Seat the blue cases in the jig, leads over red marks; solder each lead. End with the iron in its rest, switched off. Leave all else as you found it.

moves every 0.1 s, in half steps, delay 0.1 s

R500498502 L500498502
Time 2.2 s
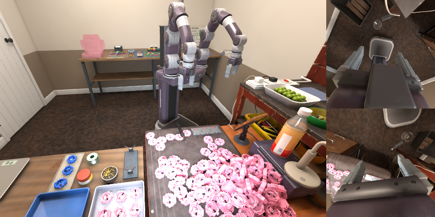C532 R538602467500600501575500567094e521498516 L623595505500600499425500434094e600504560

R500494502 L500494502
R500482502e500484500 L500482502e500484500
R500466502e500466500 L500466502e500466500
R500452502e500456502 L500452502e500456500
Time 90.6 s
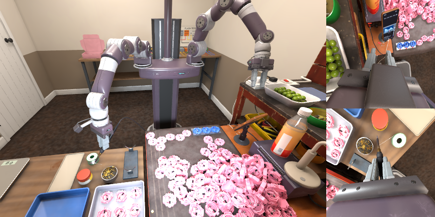C532 R434634369493599491419500558017e449536430 L618577417491587451402500518030e587487487

hold
hold
hold
hold
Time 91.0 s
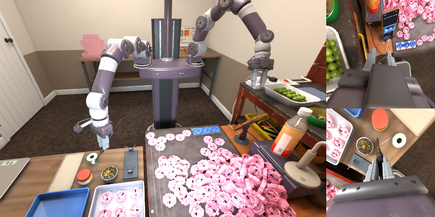C532 R434634369493599491419500558017e449536430 L618577417491587451402500518030e587487487

hold
hold
R505506509
R510516516
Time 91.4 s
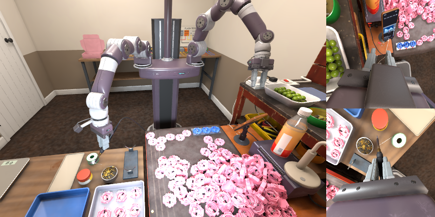C532 R434634369493599491419500558017e449536430 L618577417491587451402500518030e587487487

R513526522
R514528525
R511524520
R507518517
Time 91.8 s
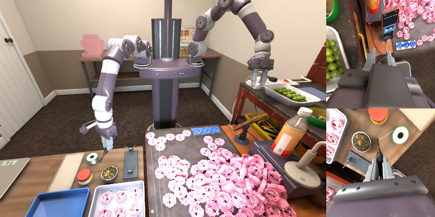C532 R437640373493599491419500558017e451537430 L618577417491587451402500518030e587487487

R506512513
R505508509
hold
hold
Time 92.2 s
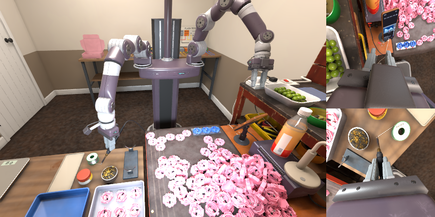C532 R438643375493599491419500558017e451537430 L618577417491587451402500518030e587487487

hold
hold
hold
hold
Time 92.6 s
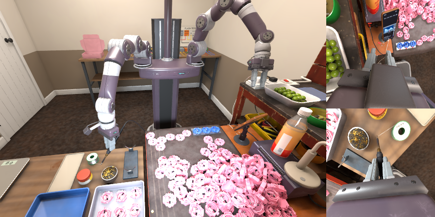C532 R438643375493599491419500558017e451537430 L618577417491587451402500518030e587487487

hold
hold
R500498502
R500500502
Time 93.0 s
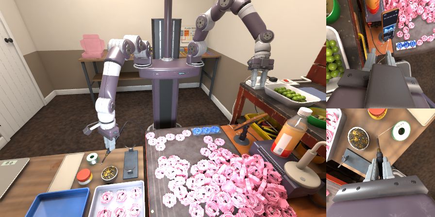C532 R438643375493599491419500558017e451537430 L618577417491587451402500518030e587487487

hold
hold
hold
hold
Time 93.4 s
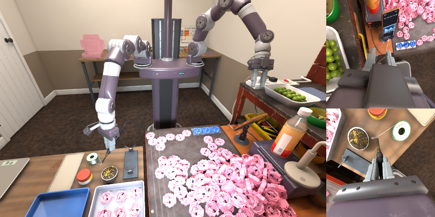C532 R438643375493599491419500558017e451537430 L618577417491587451402500518030e587487487

hold
hold
hold
hold
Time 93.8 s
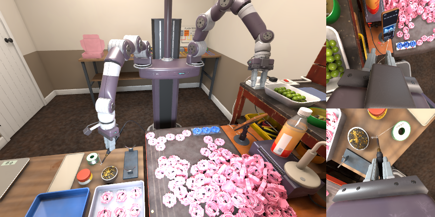C532 R438643375493599491419500558017e451537430 L618577417491587451402500518030e587487487

hold
hold
hold
hold
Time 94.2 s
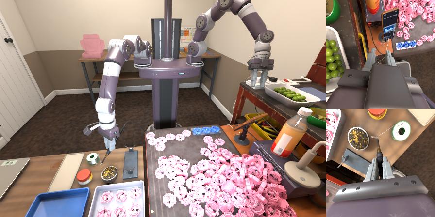C532 R438643375493599491419500558017e451537430 L618577417491587451402500518030e587487487

hold
R498480498
R497458495
R502428500
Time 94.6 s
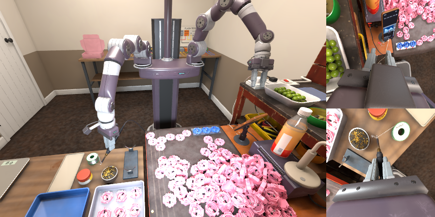C532 R437639374493599491419500558017e451535430 L618577417491587451402500518030e587487487

R512410512
R541412523500498500500
R568428533502496498500
R589450539502494498500
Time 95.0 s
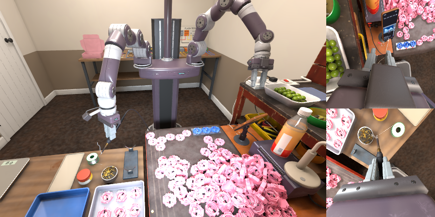C532 R445622378493599490418500557017e456518435 L618577417491587451402500518030e587487487

R599466540502494498500
R605478541502492498500
R606484543503490496500
R604488543503490494500
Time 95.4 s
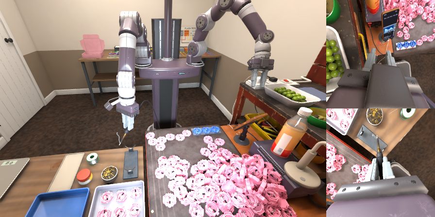C532 R466617386494599490415500552017e468509440 L619577417491587451402500518030e587487487

R605490541503488494500
R607492541503486494500
R609496542503484494500
R609498542505482493500
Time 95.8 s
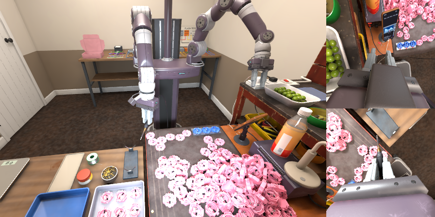C532 R486615393498600491411502545017e477506443 L619577417491587451402500518030e587487487

R609498542505482493500
R607498541503484492500
R609498542503484494500
R606498543503482494500
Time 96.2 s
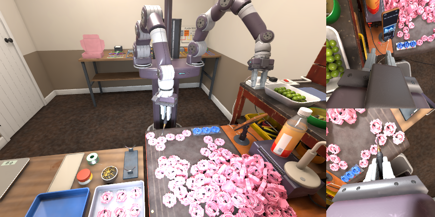C532 R511615402502600494406504533017e491505448 L619577417491587451402500518030e587487487

R608498544503482492500
R607498541505484493500
R607498541505484493500
R607498541503482494500
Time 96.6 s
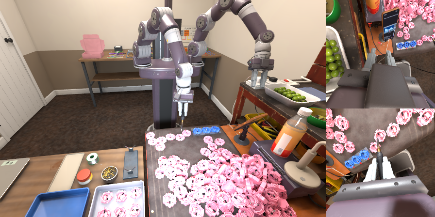C532 R533615411506600497403507521017e502507453 L619577417491587451402500518030e587487487

R606498543503482494500
R606498543505482493500
R604498543505482493500
R605498541505484495500
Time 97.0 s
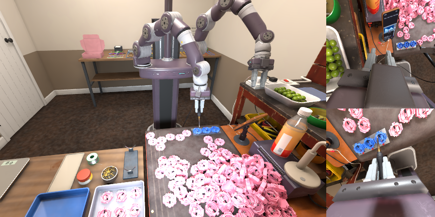C532 R556615419510600500401510509017e513512457 L619577417491587451402500518030e587487487

R599502540505484495500
R572520530503488494500
R544534519501494496500
R519532509500496498500
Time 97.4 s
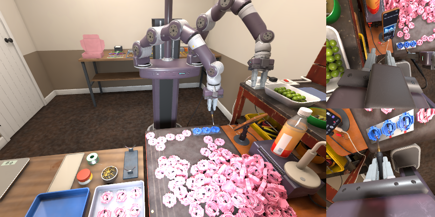C532 R572619425511599503401511500017e522521460 L619577417491587451402500518030e587487487

R505522505
hold
hold
R498498502
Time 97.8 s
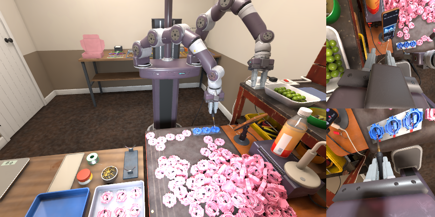C532 R572622425512599503401512499017e523523459 L619577417491587451402500518030e587487487

hold
hold
hold
hold
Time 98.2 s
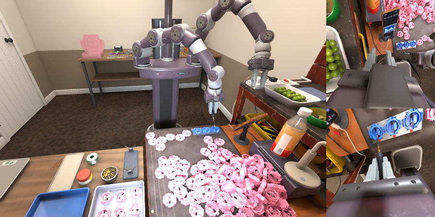C532 R572623425512599503401512499017e523523459 L619577417491587451402500518030e587487487

R496498501
hold
hold
R498496502
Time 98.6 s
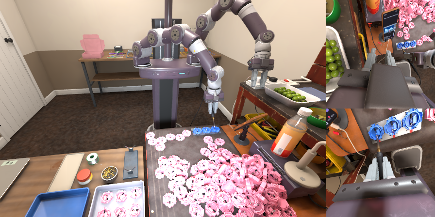C532 R572623425512599503401512499017e523523459 L619577417491587451402500518030e587487487

hold
hold
hold
hold
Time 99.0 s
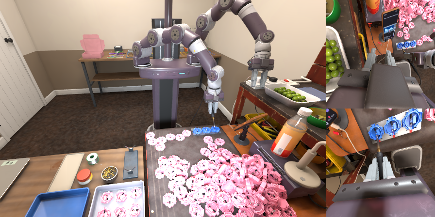C532 R572623425512599503401512499017e522523459 L619577417491587451402500518030e587487487

hold
hold
hold
R498500502502500500500
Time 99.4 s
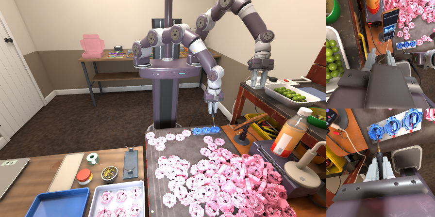C532 R572623425512599503401512499017e522523459 L619577417491587451402500518030e587487487

R498502502
R500502500502500498500
R500504502
hold
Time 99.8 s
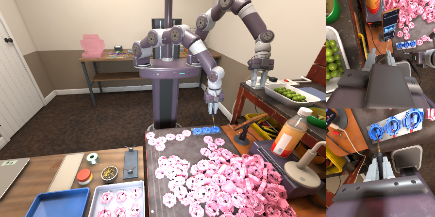C532 R572624425512599505401512500017e523524459 L619577417491587451402500518030e587487487

R497502504
hold
hold
hold
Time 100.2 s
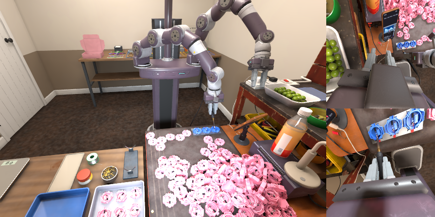C532 R572624425512599504401512499017e523524459 L619577417491587451402500518030e587487487

hold
hold
hold
hold
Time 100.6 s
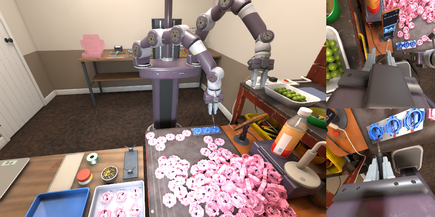C532 R572624425512599504401512499017e523524459 L619577417491587451402500518030e587487487

hold
hold
hold
hold
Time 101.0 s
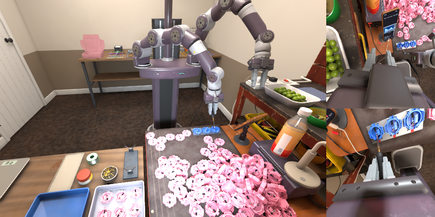C532 R572624425512599504401512499017e523524459 L619577417491587451402500518030e587487487

hold
hold
hold
hold
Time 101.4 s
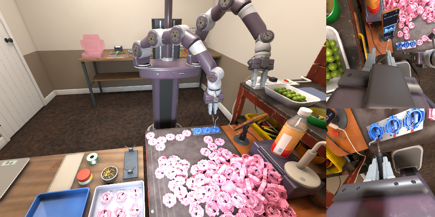C532 R572624425512599504401512499017e523524459 L619577417491587451402500518030e587487487

hold
hold
hold
hold
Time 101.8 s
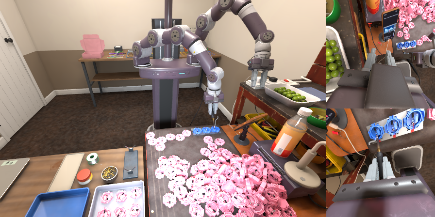C532 R572624425512599504401512499017e523524459 L619577417491587451402500518030e587487487

hold
hold
hold
hold
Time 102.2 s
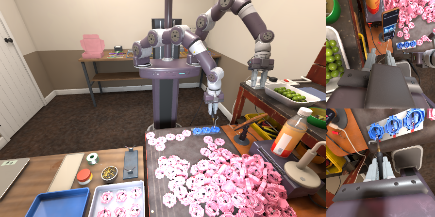C532 R572624425512599504401512499017e523524459 L619577417491587451402500518030e587487487

R496488499
R495478495
R498470486
R500470478
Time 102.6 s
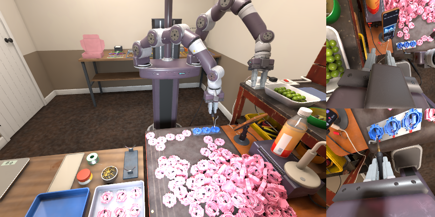C532 R572621424512599505401512500017e522523458 L619577417491587451402500518030e587487487

R499478482
R500488490
hold
hold
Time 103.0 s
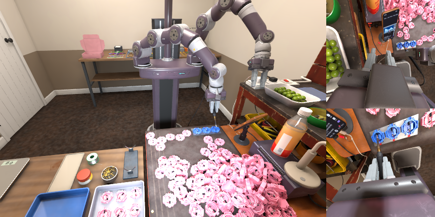C532 R572618421512599505401512500017e521523457 L619577417491587451402500518030e587487487

R498496502
hold
hold
hold
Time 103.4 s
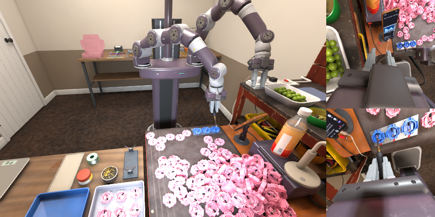C532 R572618421512599505401512500017e521523457 L619577417491587451402500518030e587487487

hold
hold
hold
hold
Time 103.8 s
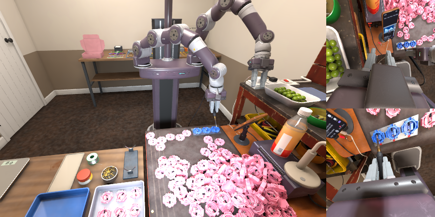C532 R572618421512599505401512500017e521523457 L619577417491587451402500518030e587487487

R496480501500500502500 L501510494500494500500
R488464498497500504500 L505526485500488500500
R462466484490498513500 L510548473500480500500
R432480471482496521500 L516566464500472500500
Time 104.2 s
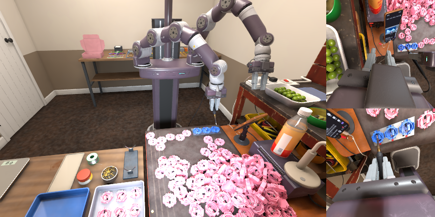C532 R569613419508600501400508499017e520519458 L620582414495587450401500510030e589490484

R417492464478496525500 L517576456498472500500
R411500461476494526500 L515580456496474499500
R409502459473492528500 L513580459494480497500
R407502459471490528500 L510578461492484497500
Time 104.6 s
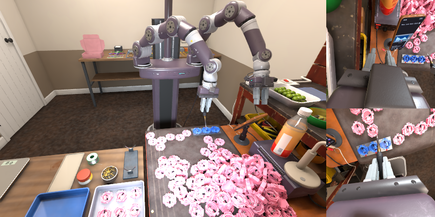C532 R551613411491598484401490494017e516514459 L624599404503586449400500492030e593502473

R403502458472490526500 L506574461490490498500
R397504457474490522500 L504572462490494498500
R392506456475490518500 L504572464490498498500
R391508458475490514500 L504570464488500498500
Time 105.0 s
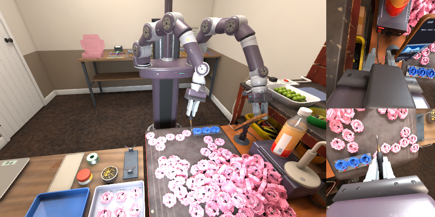C532 R531614402478591465404473490017e511510458 L626616396506583444401499488030e595518467

R393508461478492511500 L501562468488500496500
R395510463481492507500e457496479 L500552474490498496500
R392512464483492503500e450496474 L501534482
R394512467486494500500 L502518490496500499500
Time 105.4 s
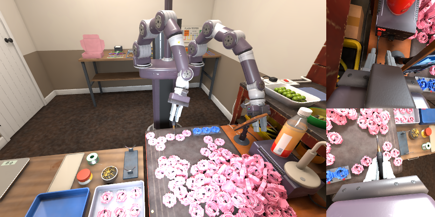C532 R509616393477584451406467488017e501509454 L626628390508580440401500487030e595532464

R394512469486494500500
R394512469486494500500
R394512467486494500500 L498496502
R394512467484494499500
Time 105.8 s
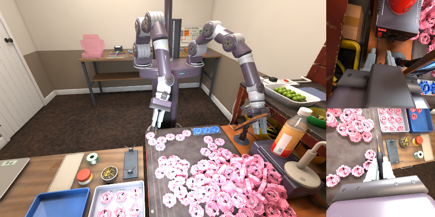C532 R487619386480579443407467487017e487512451 L627628389508579439401500487030e595534464

R392514466484494499500
R398516469486494500500
R409532473488494500500
R426548480490496500500
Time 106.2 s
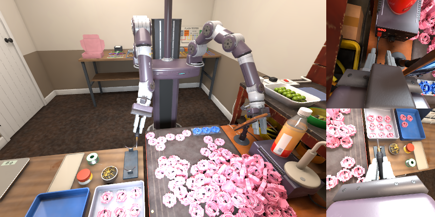C532 R467624379484573434407466486016e473519449 L626628389508579439401500487030e595534464

R451560488494498501500
R475562494496498501500
R490548500
R495526503
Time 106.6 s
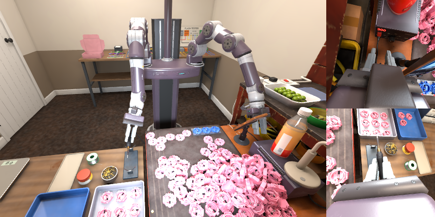C532 R461636377484571432407465486016e468531446 L626629389508579439401500487030e595534464

R497510504
hold
hold
hold
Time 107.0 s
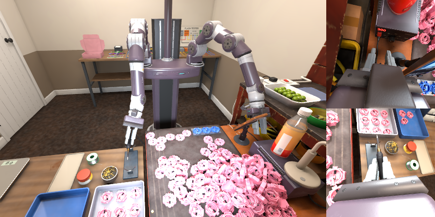C532 R460637377484571431407465486016e468533445 L626628389508579439401500487030e595534464

Re499506506 Le500500498
hold
hold
hold
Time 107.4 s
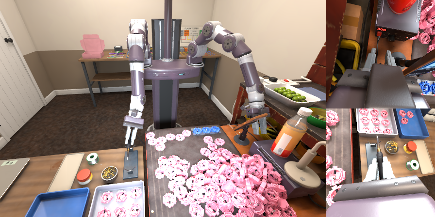C532 R460637377484571431407465486016e468533446 L626628389508579439401500487030e595534464

hold
R502508488
R506516473
R508526461
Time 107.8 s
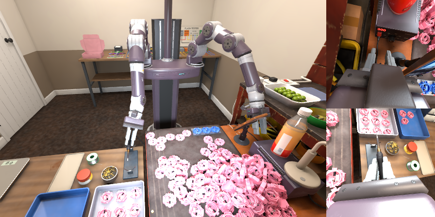C532 R461639374484571432407465486016e469536445 L626628389508579439401500487030e595534464

R512532453
R511536459
R507536471
R503534484498500500500
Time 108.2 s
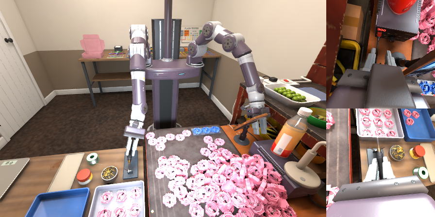C532 R463647365484571432407465486016e470545440 L626629389508579439401500487030e595534464

R501530494
R502524500
R500516502500500500515
R500508502
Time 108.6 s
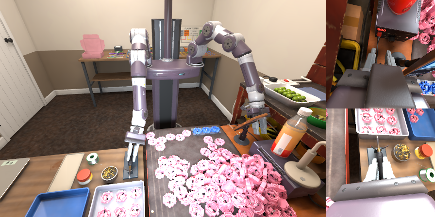C532 R463653364484571431407465486028e470551439 L626629389508579439401500487030e595534464

hold
hold
hold
hold
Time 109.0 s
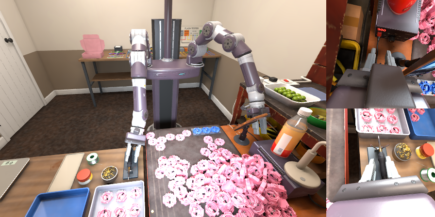C532 R463654365484571431407465486031e470552439 L626629389508579439401500487030e595534464

L503504492500500500470
L509512481
L513520472
L515520470
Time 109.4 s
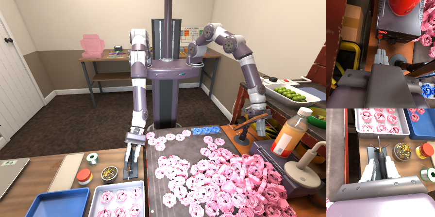C532 R463654365484571431407465486031e470552439 L628631385507579439401500487000e597537461

L513516472
L508508475
L503502478
L501498482
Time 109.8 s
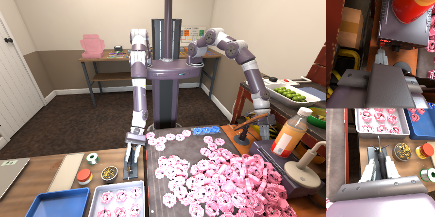C532 R463653365484571431407465486031e470552439 L631634379507579439401500487000e599542457

L501498484
L500498486
hold
L502490490
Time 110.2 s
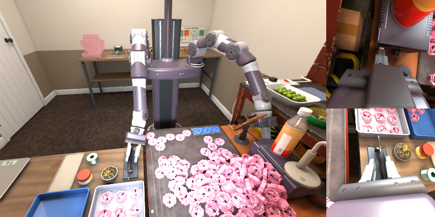C532 R463653365484571431407465486031e470552439 L631635377507580440401499487000e599543455

hold
L502492490
hold
R499492506 L500490502
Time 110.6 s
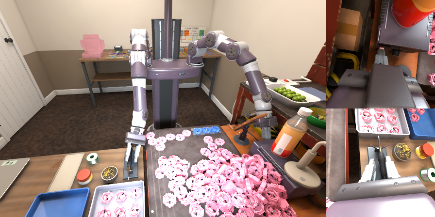C532 R463653365484571431407465486031e470552439 L631635377507580440401499487000e599543455

R501482516 L497486518496500499530
R506470527 L487474542
R506460535 L479456566
R506444537 L479436570502500498500
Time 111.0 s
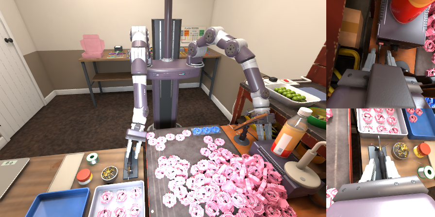C532 R464648369484571431407465486031e471545441 L628630385508579439401500487030e597536462

R506430537 L482426560508500499500
R507428530 L488420551512500502500
R505436521 L493418545512500504500
R502452514 L495418544512502502500
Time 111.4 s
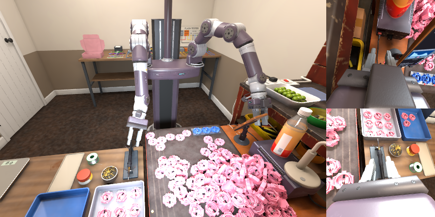C532 R466634375484571431407465486031e472530447 L626614396507582444401500487030e594517468

R500470510 L493418543512502502500
R499484506 L494430538512500502500
L495444530
Re500500500 L497468520506500501500e499464506
